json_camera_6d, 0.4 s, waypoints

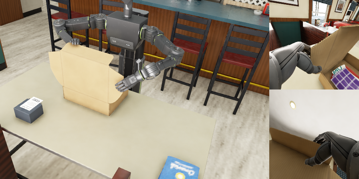R -349 -249 1435, 20 66 -72, 11 -75 -65, 61, tips 12 3 104, 17 76 105, 3 76 105, -11 76 102, -23 81 89. L -83 -31 1343, -61 27 74, 63 -40 66, 40, tips 13 -13 104, 18 -66 105, 3 -66 105, -10 -66 102, -23 -68 92. Base. Camera 1031, 9 -81 -58
{"right": {"position": [-0.349, -0.249, 1.435], "rotation": [0.973, -0.051, 0.227, 0.112, -0.751, -0.651], "gripper": 0.061, "thumb": [0.012, 0.003, 0.104], "index": [0.017, 0.076, 0.105], "middle": [0.003, 0.076, 0.105], "ring": [-0.011, 0.076, 0.102], "little": [-0.023, 0.081, 0.089]}, "left": {"position": [-0.083, -0.031, 1.343], "rotation": [-0.477, -0.876, -0.072, 0.632, -0.399, 0.665], "gripper": 0.040, "thumb": [0.013, -0.013, 0.104], "index": [0.018, -0.066, 0.105], "middle": [0.003, -0.066, 0.105], "ring": [-0.010, -0.066, 0.102], "little": [-0.023, -0.068, 0.092]}, "base": [0.000, 0.000, 0.000]}

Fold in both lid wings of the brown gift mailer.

{"right": {"position": [-0.360, -0.281, 1.466], "rotation": [0.976, -0.039, 0.214, 0.138, -0.653, -0.745], "gripper": 0.060, "thumb": [0.013, 0.002, 0.104], "index": [0.017, 0.076, 0.105], "middle": [0.003, 0.077, 0.105], "ring": [-0.011, 0.076, 0.102], "little": [-0.023, 0.078, 0.091]}, "left": {"position": [-0.083, -0.031, 1.343], "rotation": [-0.477, -0.876, -0.072, 0.631, -0.399, 0.665], "gripper": 0.040, "thumb": [0.013, -0.013, 0.104], "index": [0.018, -0.067, 0.105], "middle": [0.003, -0.066, 0.105], "ring": [-0.010, -0.066, 0.103], "little": [-0.023, -0.068, 0.092]}, "base": [0.000, 0.000, 0.000]}
